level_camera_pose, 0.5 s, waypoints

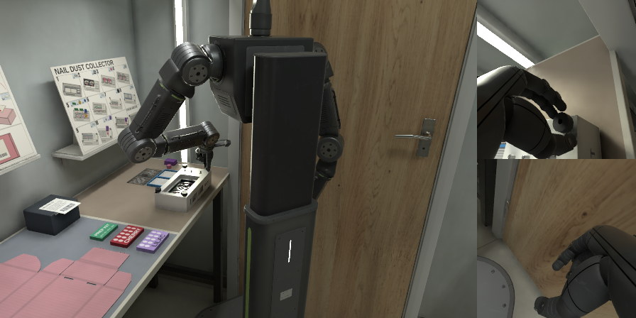R 215 875 1267, -13 97 -22, -7 22 97, 22, tips 12 15 104, 13 64 105, 5 37 62, -9 34 55, -18 33 49. L -116 561 1350, 0 100 0, 23 0 -97, 26, tips 12 -20 104, 20 -58 105, 5 -58 105, -8 -34 55, -18 -33 50. Base. Camera 1400, 1 36 93, 100 -2 0
R554719567487597478493522597022t500500500i500500500m500500500r500500500l500500500 L471640588500600500523500403026t500500500i500500500m500500500r500500500l500500500 B500500500

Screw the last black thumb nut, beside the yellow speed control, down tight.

Rm500499500l500500499 L471640587500600500507500400000t500493500i500508500m500508500
